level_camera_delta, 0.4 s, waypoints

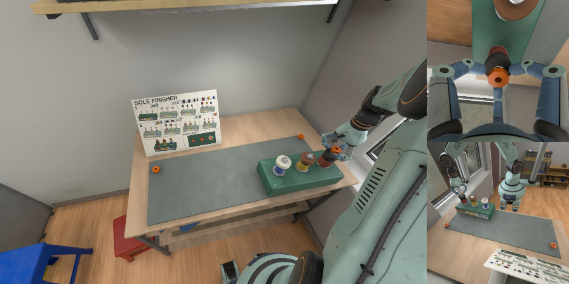R 503 545 412, 0 100 0, 15 0 99, 44, tips 0 -30 132, 26 15 132, -25 15 132. Base. Camera 1534, 0 76 65, 100 0 0

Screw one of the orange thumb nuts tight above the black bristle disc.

R500500500500397500501t500500500i500500500m500500500 B499500500
